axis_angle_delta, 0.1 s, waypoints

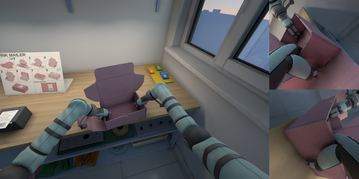R 629 -110 820, 39 7 -92, -18 98 0, 7, tips 13 29 104, 17 48 104, 3 49 104. L 549 109 818, 16 4 -99, -30 95 -1, 0, tips 14 -36 102, 17 -45 103, 5 -48 104. Base. Head -7 33. Camera 149 -11 1378, 76 -10 -65, -12 -99 2

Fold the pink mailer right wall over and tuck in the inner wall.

right position: -0.1 0.0 0.0; rotation: 0.79 -0.61 0.00 0.8; gripper: 0.0; thumb: 0.0 1.1 -0.4; index: 0.0 -0.1 0.1; middle: 0.0 -0.1 0.0
left position: 0.0 0.0 -0.7; rotation: 0.84 0.14 0.52 0.1; thumb: 0.5 -2.6 -1.6; index: -0.1 1.7 -0.9; middle: 0.0 1.0 -0.5
base: 0.0 0.0 0.0
